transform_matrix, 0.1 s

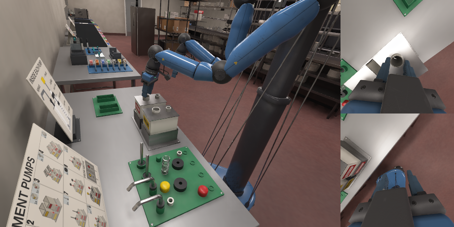R 373 -340 224, 15 -6 -99, -35 -94 1, 54. L 565 -100 190, 17 -10 -98, -54 -84 0, 38. Base. Camera 591 757 589, -17 -84 -52, -99 14 9
right matrix: 0.926 -0.347 0.150 0.373 -0.341 -0.938 -0.062 -0.340 0.163 0.006 -0.987 0.224; gripper: 0.054
left matrix: 0.822 -0.543 0.170 0.565 -0.533 -0.840 -0.105 -0.100 0.200 -0.004 -0.980 0.190; gripper: 0.038
base: 0.000 0.000 0.000

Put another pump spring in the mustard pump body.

right matrix: 0.926 -0.345 0.150 0.373 -0.340 -0.939 -0.062 -0.340 0.162 0.006 -0.987 0.224
left matrix: 0.829 -0.532 0.171 0.565 -0.522 -0.847 -0.103 -0.097 0.200 -0.004 -0.980 0.206; gripper: 0.048
base: 0.000 0.000 -0.001
